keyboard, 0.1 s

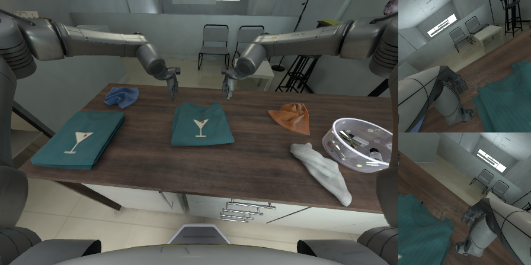R 143 389 609, -8 100 0, -5 -1 100, 49, tips 13 18 134, 25 83 136, 6 84 135, -11 84 132. L -129 389 609, 8 100 1, -5 1 -100, 49, tips 13 -18 134, 24 -83 136, 6 -84 135, -11 -84 131. Base. Head 0 49. Camera 1377, 0 75 66, 100 0 0

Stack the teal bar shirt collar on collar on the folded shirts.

R> d1 f1 s18 x1 L> a1 f1 s18 q1
